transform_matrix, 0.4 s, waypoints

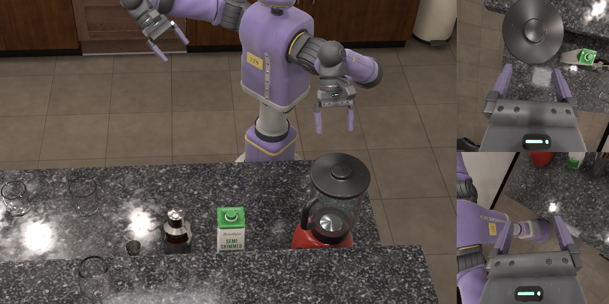R 372 -84 1352, -10 77 -63, 95 -11 -28, 68. L 337 427 1361, 36 43 -83, 77 -64 0, 68. Camera 1447 1037 2544, -53 -45 -72, -66 75 2
right matrix: 0.282 0.954 -0.098 0.372 0.627 -0.106 0.771 -0.084 0.726 -0.279 -0.629 1.352; gripper: 0.068
left matrix: 0.533 0.767 0.358 0.337 0.634 -0.642 0.431 0.427 0.560 -0.003 -0.828 1.361; gripper: 0.068

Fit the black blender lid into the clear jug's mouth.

done
